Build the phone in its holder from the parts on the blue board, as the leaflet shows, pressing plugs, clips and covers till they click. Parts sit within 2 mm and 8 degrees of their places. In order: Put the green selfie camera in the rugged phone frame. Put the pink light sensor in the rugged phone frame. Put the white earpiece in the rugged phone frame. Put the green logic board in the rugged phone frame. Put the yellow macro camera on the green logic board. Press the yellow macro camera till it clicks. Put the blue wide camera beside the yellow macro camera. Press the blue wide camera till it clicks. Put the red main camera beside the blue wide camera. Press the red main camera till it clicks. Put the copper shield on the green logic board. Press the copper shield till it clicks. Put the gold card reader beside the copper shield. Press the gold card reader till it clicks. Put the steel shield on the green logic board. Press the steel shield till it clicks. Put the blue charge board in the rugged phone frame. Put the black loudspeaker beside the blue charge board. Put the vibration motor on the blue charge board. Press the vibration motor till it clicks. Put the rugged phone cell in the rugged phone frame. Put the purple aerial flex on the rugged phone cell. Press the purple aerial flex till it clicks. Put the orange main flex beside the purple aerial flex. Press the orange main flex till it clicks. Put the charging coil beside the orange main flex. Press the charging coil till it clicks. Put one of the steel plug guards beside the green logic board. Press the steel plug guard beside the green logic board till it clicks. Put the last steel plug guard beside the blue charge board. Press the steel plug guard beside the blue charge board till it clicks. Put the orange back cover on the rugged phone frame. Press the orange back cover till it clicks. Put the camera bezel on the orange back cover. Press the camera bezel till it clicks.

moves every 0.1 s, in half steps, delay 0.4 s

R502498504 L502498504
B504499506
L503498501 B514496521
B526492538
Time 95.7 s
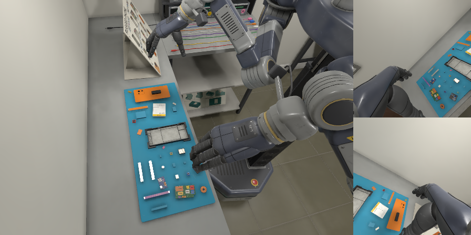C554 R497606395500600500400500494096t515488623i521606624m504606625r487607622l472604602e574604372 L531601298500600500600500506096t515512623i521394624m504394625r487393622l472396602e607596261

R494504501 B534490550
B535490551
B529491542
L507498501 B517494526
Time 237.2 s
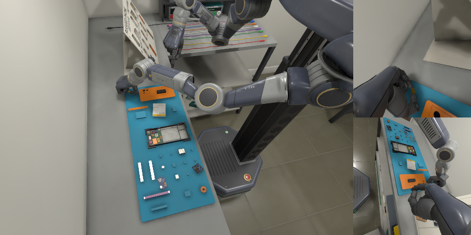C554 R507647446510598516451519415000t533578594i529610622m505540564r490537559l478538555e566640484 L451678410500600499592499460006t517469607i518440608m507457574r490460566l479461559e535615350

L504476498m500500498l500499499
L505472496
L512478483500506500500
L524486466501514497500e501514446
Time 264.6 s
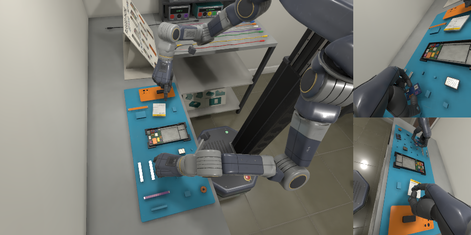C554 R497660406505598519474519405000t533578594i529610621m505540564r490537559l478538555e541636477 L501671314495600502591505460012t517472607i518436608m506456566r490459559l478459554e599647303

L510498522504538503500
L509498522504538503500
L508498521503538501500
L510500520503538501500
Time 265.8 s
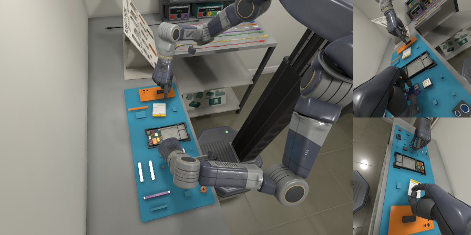C554 R497660406505598519474519405000t533578594i529610621m505540564r490537559l478538555e541636477 L506671328497599511527512404012t517472607i518436608m506456566r490459559l478459554e586637291

L510500522502538499500
L510500522503538501500
L510500522502538499500
L510500522502538499500
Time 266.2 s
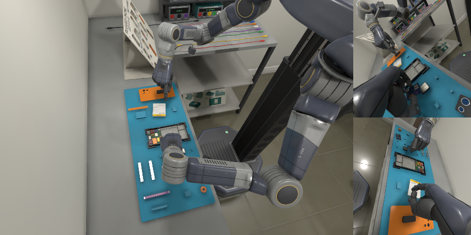C554 R497660406505598519474519405000t533578594i529610621m505540564r490537559l478538555e541636477 L507671333500599514502514401012t517472607i518436608m506456566r490459559l478459554e580634290

L509500522504538498500
L509500522504538498500
L510500520502538499500
L510502522502538499500e458478514
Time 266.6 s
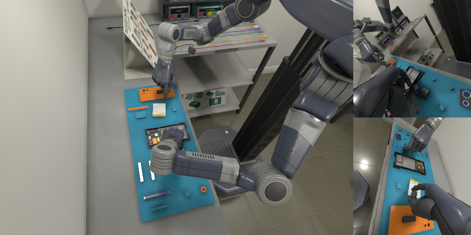C554 R497660406505598519474519405000t533578594i529610621m505540564r490537559l478538555e541636477 L510672338505599515470515406012t517472607i518436608m506456566r490459559l478459554e569630291

L510502522502538499500
L510502522502538499500
L510500522501538497500e457476521
L509500522501538497500e452462516
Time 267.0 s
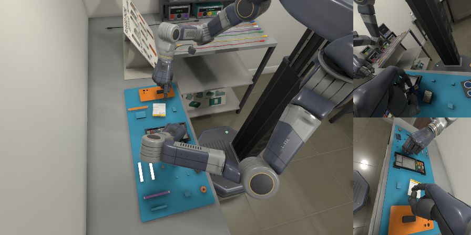C554 R497660406505598519474519405000t533578594i529610621m505540564r490537559l478538555e541636477 L511672343510598515444518419012t517472607i518436608m506456566r490459559l478459554e560626294

L509502522502538499500e452458516
L510502522502538499500e456464524
L510502522501538497500e458466532
L510502520501534497500e463472533
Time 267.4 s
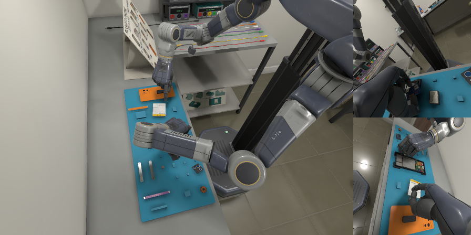C554 R497660406505598519474519405000t533578594i529610621m505540564r490537559l478538555e541636477 L513672347515598512423520439012t517472607i518436608m506456566r490459559l478459554e551621298

L508504516501530497500e469478533
L508504512501524497500e475482527
L507502510502518499500e483486519
R502498499
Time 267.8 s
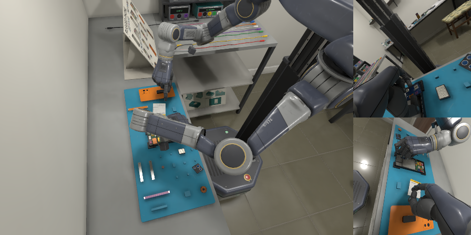C554 R497660406505598519474519405000t533578594i529610621m505540564r490537559l478538555e541636477 L515673352520598508410521463011t517472607i518436608m506456566r490459559l478459554e542613303

L503500501500502500500
hold
hold
hold
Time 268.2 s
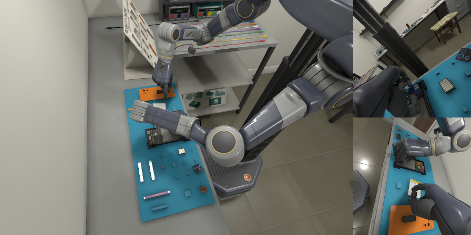C554 R497660406505598518474519405000t533578594i529610621m505540564r490537559l478538555e541636477 L516674354522597506406523475011t517472607i518436608m506456566r490459559l478459554e539611307

hold
L504498498
hold
L504500498
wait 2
L502504499500498500500
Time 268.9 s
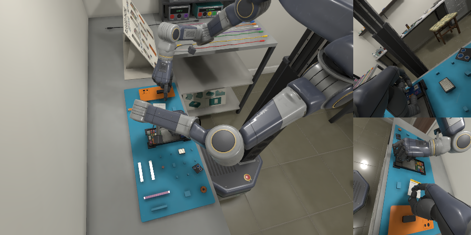C554 R497660406505598518474519405000t533578594i529610621m505540564r490537559l478538555e541636477 L516674354522597506406523475011t517472607i518436608m506456566r490459559l478459554e539611307

L501510497501496497500
L501510497501496497500
L502506499
L503502501500498500500
hold
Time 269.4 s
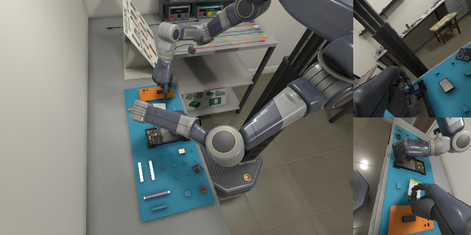C554 R497660406505598518474519405000t533578594i529610621m505540564r490537559l478538555e541636477 L516675354522597506406523474011t517472607i518436608m506456566r490459559l478459554e539612308

hold
Li500502499
Lt500499500i500501500
Lt500501500i500499500
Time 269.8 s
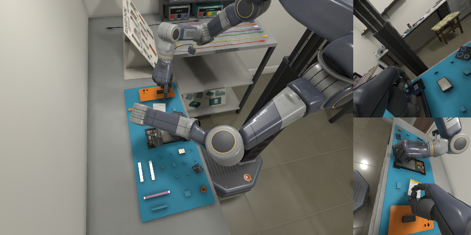C554 R497660406505598518474519405000t533578594i529610621m505540564r490537559l478538555e541636477 L516676354523597507407524473011t517472607i518436608m506456566r490459559l478459554e539612308

Lt500503500i500498500
Li500497500
Li500498500
hold
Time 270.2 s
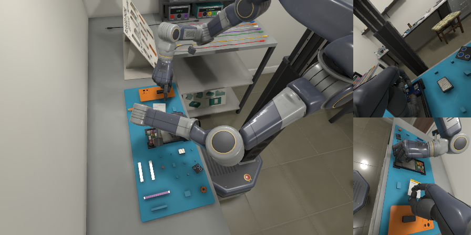C554 R497660406505598518474519405000t533578594i529610621m505540564r490537559l478538555e541636477 L516676354523597507407524473012t517472607i518435608m506456566r490459559l478459554e539612308

L502494499t500502500
L502488499
L502482499i500499500m500500501r500500501l500500501
L502478499t500499500m500501504r500500502l501501502
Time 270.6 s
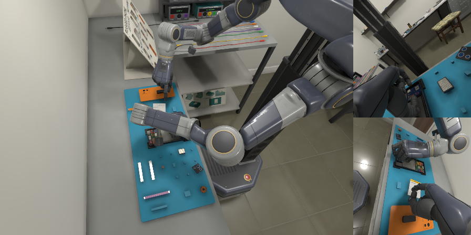C554 R497660406505598518474519405000t533578594i529610621m505540564r490537559l478538555e541636477 L516676354523597507407524473014t517474607i518433608m506456566r490459559l478459554e539612308

L503484496500494500500m500501505l501501504
L502492495500486500500m500500505r500500502
L502496495501478502500m500500504r500500502l500501503
L501496493499472503500r500500502l500500502e521506470
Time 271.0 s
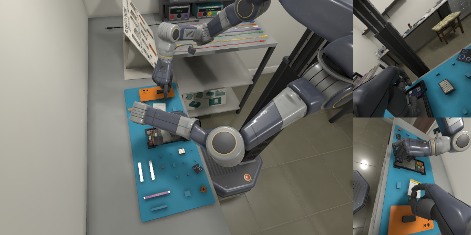C554 R497660406505598518474519405000t533578594i529610621m505540564r490537559l478538555e541636477 L516673354523597507407524473016t517475607i518432608m506456568r490459560l478460555e539611307

L502496490499466503500r500500502
L502496490499462503500r500500502l500500501
L502496490499460503500e536510460
L502498490499462503500r500500502e536506460
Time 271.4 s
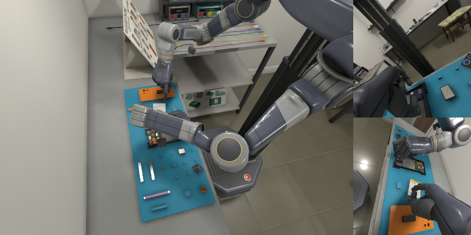C554 R497660406505598518474519405000t533578594i529610621m505540564r490537559l478538555e541636477 L516672353521597510411523461015t518474607i518432608m506456573r490459562l479461558e541612303

L502498490499462503500r500501501
L502498490498462501500r500501501
L501496488498462501500
L501498488496462502500
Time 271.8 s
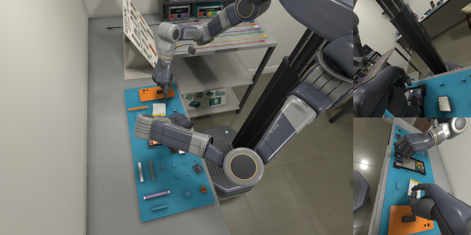C554 R497660406505598518474519405000t533578594i529610621m505540564r490537559l478538555e541636477 L516671351515598514427521435015t518474607i518432608m506457574r490459565l478461559e551614293

L502498490496460502500
L502498490497460504500e548510475
L502498490499462503500e549508477
L502498490498462501500
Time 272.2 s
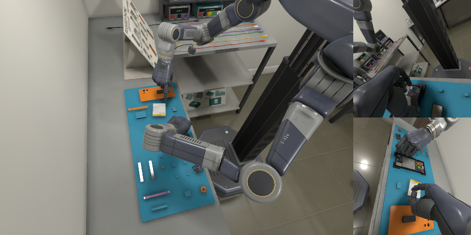C554 R497660406505598519474519405000t533578594i529610621m505540564r490537559l478538555e541636477 L515671348510598516449519416015t518474607i518432608m506457574r490460566l478461559e561618286

L502498490496462502500
L502498490496462502500
L502498490497462499500
L502498490497462499500e544508490
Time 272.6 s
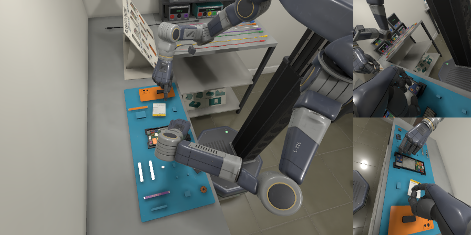C554 R497660406505598519474519405000t533578594i529610621m505540564r490537559l478538555e541636477 L515670346505599517472517406015t518474607i518432608m506457574r490460566l478461559e569620282

L502498490498462501500e544504490
L502498490498462501500
L503500492497462499500
L503500492496462500500
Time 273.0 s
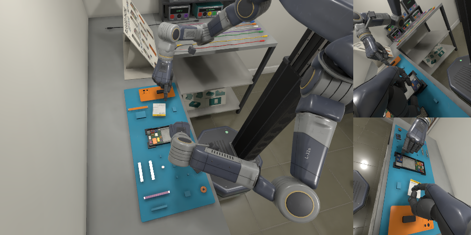C554 R497660406505598519474519405000t533578594i529610621m505540564r490537559l478538555e541636477 L515670344500599514504514401015t518474607i518432608m506457574r490460566l478461559e582623279

L502500490496462500500
L500498491497462499500
L501498493497462499500
L503500492497462499500e530504501
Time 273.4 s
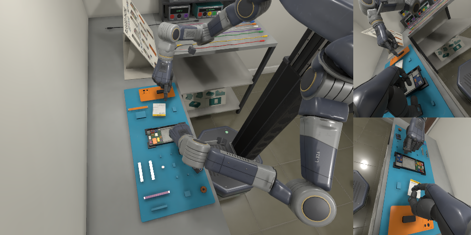C554 R497660406505598519474519405000t533578594i529610621m505540564r490537559l478538555e541636477 L515670342496599512529513405015t518474607i518432608m506457574r490460566l478461559e590624278

L502500490497460499500
L502500490498460496500
L500498491498462496500
L500498491497462499500
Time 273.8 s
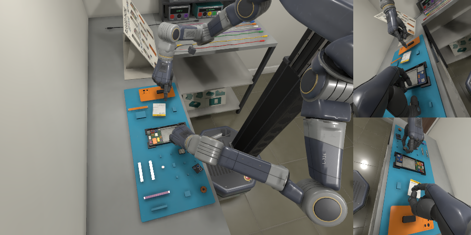C554 R497660406505598519474519405000t533578594i529610621m505540564r490537559l478538555e541636477 L515670339494599508558510419015t518474607i518432608m506457574r490460566l478461559e600626278

L503500492497462499500
L503500492498462496500
L502502490498460496500
L502502490498460496500
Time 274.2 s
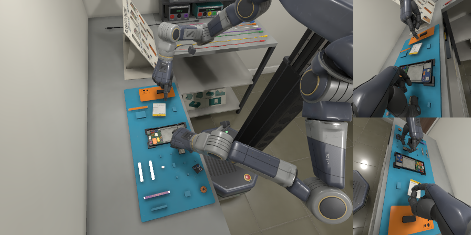C554 R497660406505598519474519405000t533578594i529610621m505540564r490537559l478538555e541636477 L515670337494600505579508440015t518474607i518432608m506457574r490460566l478461559e605630281

L502500490498462496500
L502500490498462496500
L503500492499462498500
L501502493499462498500
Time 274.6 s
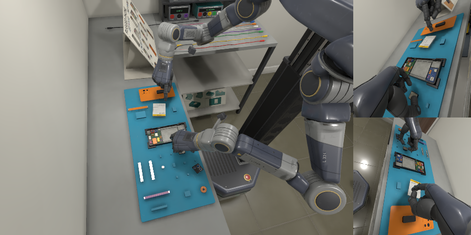C554 R497660406505598519474519405000t533578594i529610621m505540564r490537559l478538555e541636477 L515671335495600502594505466015t518474607i518432608m506457574r490460566l478461559e609636288

L500502491498462496500
L503502492498462496500
L503502492501464497500
L503502492501468497500
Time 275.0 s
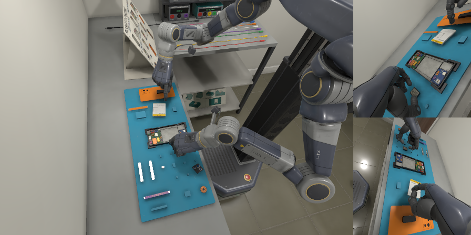C554 R497660406505598519474519405000t533578594i529610621m505540564r490537559l478538555e541636477 L515671333497600501600503494015t518474607i518432608m506457574r490460566l478461559e610643297

L501502493499476498500
L501502497499484498500
L502502499500492500500
hold
